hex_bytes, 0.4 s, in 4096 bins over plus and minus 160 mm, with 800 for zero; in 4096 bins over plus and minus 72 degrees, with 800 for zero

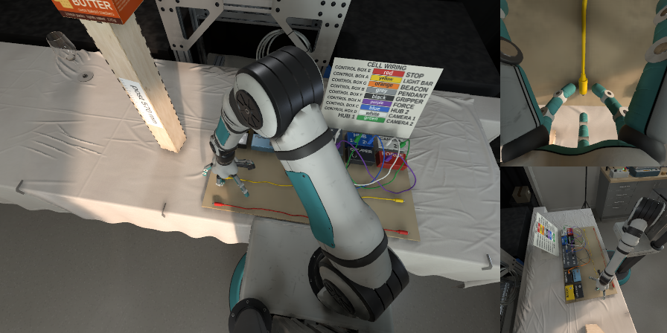R -98 839 399, -7 100 1, -88 -5 -48, 135, tips 0 -118 127, 112 -37 129, 13 18 147, -51 69 147, -21 -7 147. Base. Camera 869, 0 88 47, 100 0 0

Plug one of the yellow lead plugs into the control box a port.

8008008008008008004608008008008008008007AE7868058A072D83687B82A805800800800
